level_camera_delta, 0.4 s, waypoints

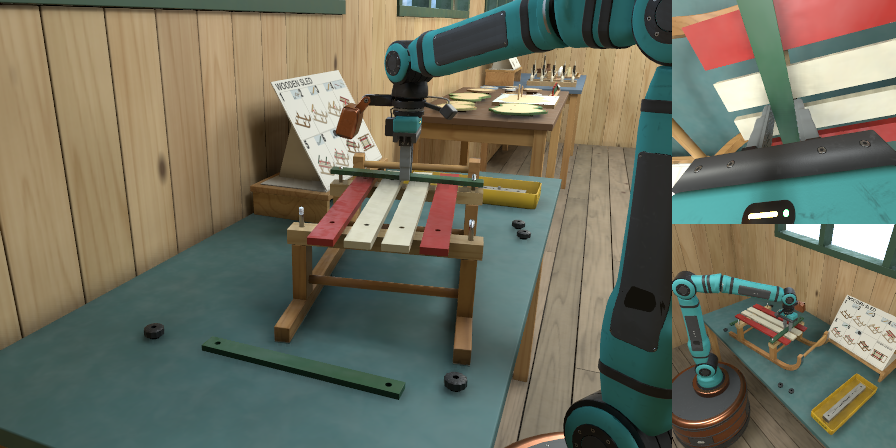R 147 297 1190, 0 100 0, -23 0 -97, 29. Camera 482, 0 33 95, 100 0 0

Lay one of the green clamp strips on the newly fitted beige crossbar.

R500504500500500500471
